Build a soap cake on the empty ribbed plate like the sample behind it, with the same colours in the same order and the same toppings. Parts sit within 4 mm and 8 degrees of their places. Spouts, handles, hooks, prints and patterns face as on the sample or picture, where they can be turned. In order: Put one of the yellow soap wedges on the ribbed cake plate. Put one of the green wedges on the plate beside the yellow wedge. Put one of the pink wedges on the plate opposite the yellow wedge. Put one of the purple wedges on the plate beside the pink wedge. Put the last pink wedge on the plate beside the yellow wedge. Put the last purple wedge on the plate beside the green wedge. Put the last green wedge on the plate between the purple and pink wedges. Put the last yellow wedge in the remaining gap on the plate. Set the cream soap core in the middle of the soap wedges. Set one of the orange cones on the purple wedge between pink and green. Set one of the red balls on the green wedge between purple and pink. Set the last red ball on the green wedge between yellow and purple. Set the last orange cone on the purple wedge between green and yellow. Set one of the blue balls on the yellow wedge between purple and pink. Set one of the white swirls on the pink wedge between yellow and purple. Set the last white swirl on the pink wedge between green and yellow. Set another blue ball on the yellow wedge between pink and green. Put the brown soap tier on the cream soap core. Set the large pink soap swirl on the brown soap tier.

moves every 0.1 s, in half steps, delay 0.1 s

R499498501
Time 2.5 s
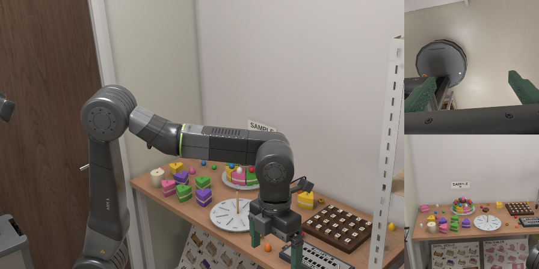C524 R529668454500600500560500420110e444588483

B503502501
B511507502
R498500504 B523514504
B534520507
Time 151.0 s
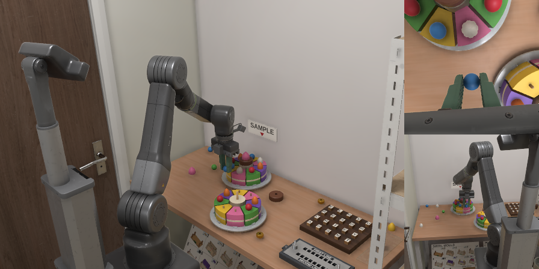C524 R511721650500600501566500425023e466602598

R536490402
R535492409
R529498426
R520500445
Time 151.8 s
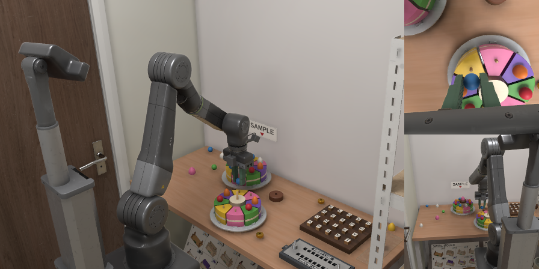C524 R520720625500600500566500425023e470596584

hold
R499498499
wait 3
R497516500
R497532500
R499534499
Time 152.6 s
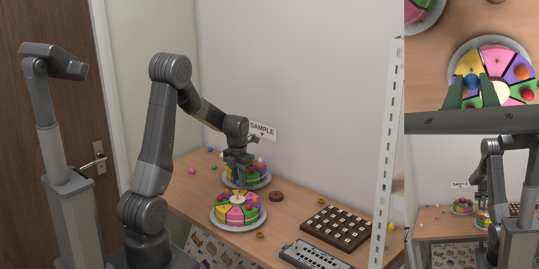C524 R520723625500600500566500425023e470596585

R500528497
R500522497
R499518499
R499516499
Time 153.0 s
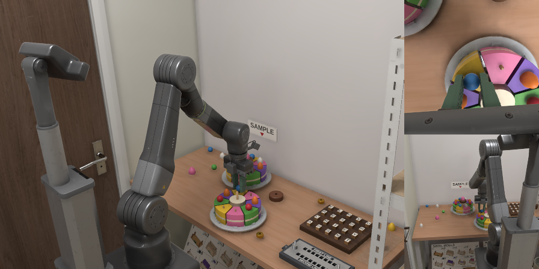C524 R520729625500600500566500425023e473599588

R499516499
hold
R499506499
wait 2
R499504499
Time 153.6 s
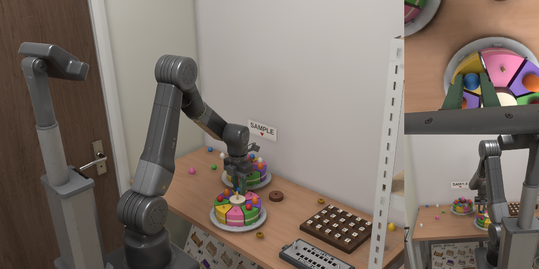C524 R520730625500600500566500425023e474600590

R499500499500500500510
hold
hold
hold
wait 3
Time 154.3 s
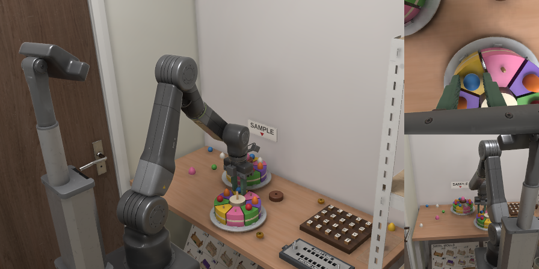C524 R520730625500600500566500425033e474600590

hold
R497478503
R495458513500500500505
R492452541
R490460570
R488468594
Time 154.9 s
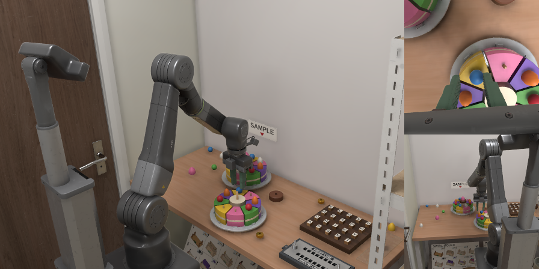C524 R519724629500600500566500425038e471598588

R486476604
R485484609
R485488609503500497500
R486490610506500494500
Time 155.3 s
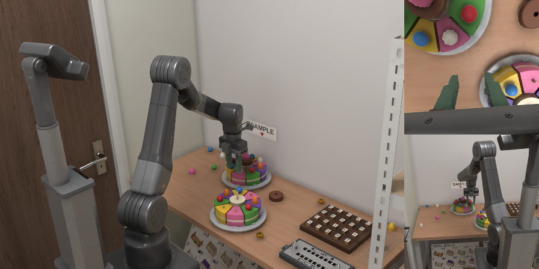C524 R517718651500600499566499425038e469602597

R486492610509500495500
R486498610509500495500
R487500609507500493500
R487504609507500493500
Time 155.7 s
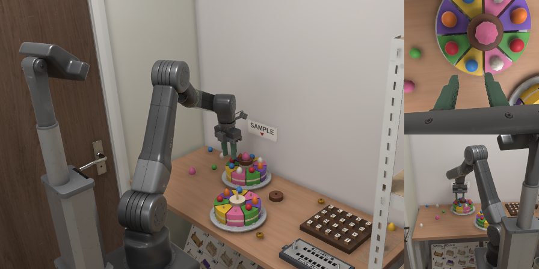C524 R514717675504600504566500425038e468609609

R487506609509500492500
R487510609509500492500
R487514609509500492500
R487522606507500493500
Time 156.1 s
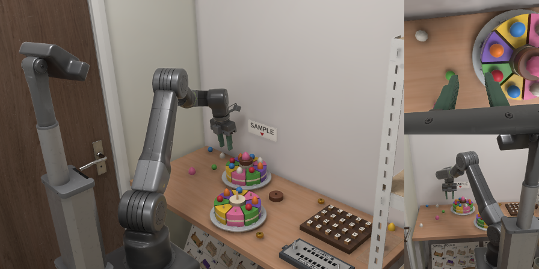C524 R511719699510599508566500425038e466619622

R488530603507500493500
R489542596509500492500
R491550580507498493500
R494552552506500494500
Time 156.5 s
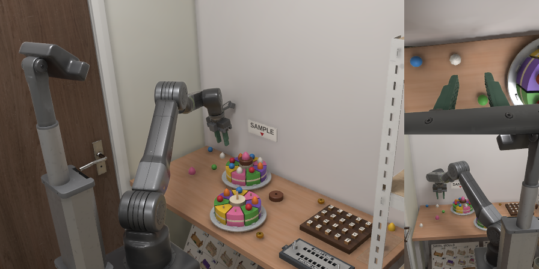C524 R509726722515598513566499425038e464636635

R499544525506500494500
R500524508
R500508500
hold
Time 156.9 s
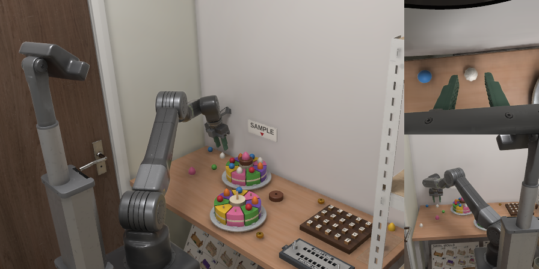C524 R508735730519597516566499425038e463645641

hold
hold
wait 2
R502496496
hold
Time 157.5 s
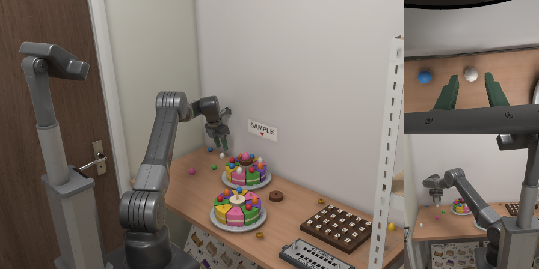C524 R508735730519597516566500425038e463645641

hold
hold
R496512498
R496526501
R497538500
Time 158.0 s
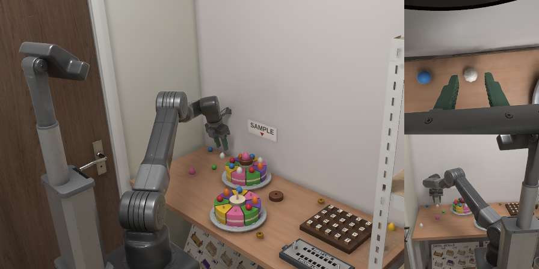C524 R508736730519597516566500425038e463646641

R500538497
R500532497
R500520497501500501500
R500510497
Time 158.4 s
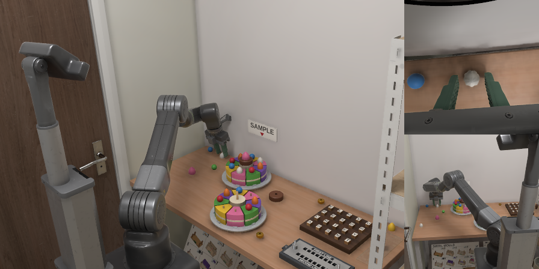C524 R508744730518597516566500425038e464650643

hold
hold
R499496499500500500461
hold
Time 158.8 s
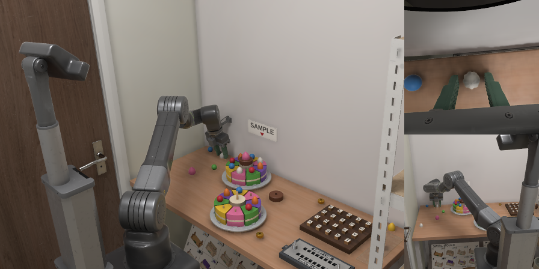C524 R508746730518597516566500425038e464650643

R500498497
hold
hold
hold
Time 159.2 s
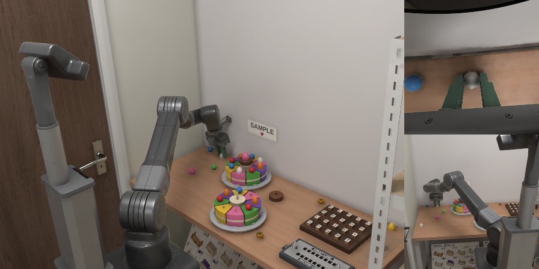C524 R508745730518597516566500425023e464651643

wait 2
R500476494500498500500
R500454489
R504432472500496500500
R508424454500492500500
R514424434500492500500
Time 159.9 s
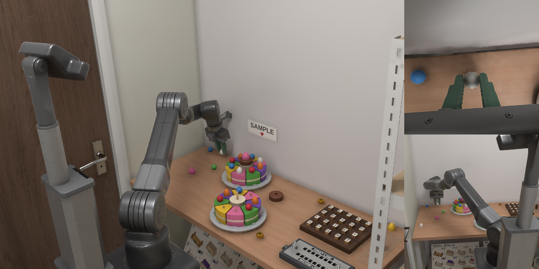C524 R508738728518597516568500426023e464644640

R516432418500492500500
R519442410500492500500
R521450406500492500500
R521458403500492500500
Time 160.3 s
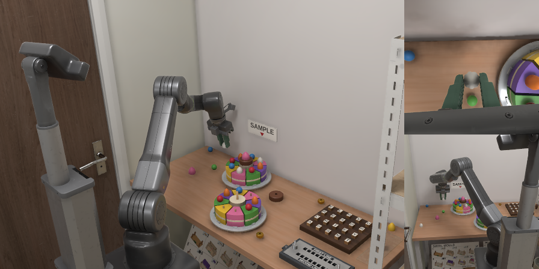C524 R512723712517597518572500431023e465625627

R519460401500492500500
R518464400497492500500
R520468399497490500500
R521474397500490500500
